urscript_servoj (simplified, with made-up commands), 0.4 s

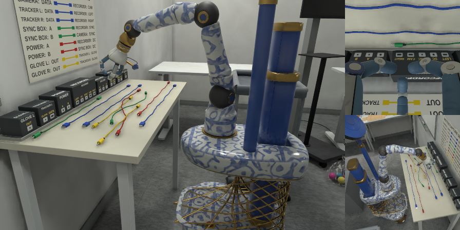R joints -52 13 -62 100 21 44 -77, 589 -11 918, 53 0 -85, 43 86 26, 22, tips 0 -19 133, 16 9 133, -16 9 133. Torso joints 301. Base. Camera 74 1070 1156, 18 -92 -35, -98 -19 1
servoj([-0.9000, 0.2252, -1.0752, 1.7432, 0.3705, 0.7600, -1.3512])
rq_move(216)
set_thumb([0.000, -0.019, 0.133])
set_index([0.016, 0.009, 0.133])
set_middle([-0.016, 0.009, 0.133])
set_torso([0.301])
set_base([0.000, 0.000, 0.0000])

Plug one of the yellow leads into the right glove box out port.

servoj([-0.9710, 0.2776, -1.1476, 1.7168, 0.3139, 0.8104, -1.1090])
rq_move(184)
set_thumb([0.000, -0.029, 0.133])
set_index([0.023, 0.013, 0.132])
set_middle([-0.025, 0.014, 0.133])
